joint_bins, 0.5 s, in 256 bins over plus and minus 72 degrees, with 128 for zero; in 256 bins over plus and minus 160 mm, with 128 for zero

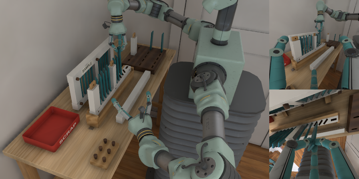R joints 97 34 -78 92 -121 129 -23, 501 -150 222, -9 12 -99, -78 -63 0, 4, tips 0 -13 146, 7 5 144, -7 5 144. L joints 58 99 -101 138 -126 -41 -37, 321 236 196, 56 -83 6, -74 -46 50, 142, tips 0 82 147, 71 -41 147, -71 -41 147. Torso joints 343. Base. Camera 124 945 847, 20 -76 -61, -96 -27 2

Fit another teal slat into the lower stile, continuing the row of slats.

128 128 128 128 128 128 128 0 128 128 128 128 128 128 128 128 128 128 128 128 128 128 128 128 255 128 128 128 128 128 128 128 128 128 128 128 128 128
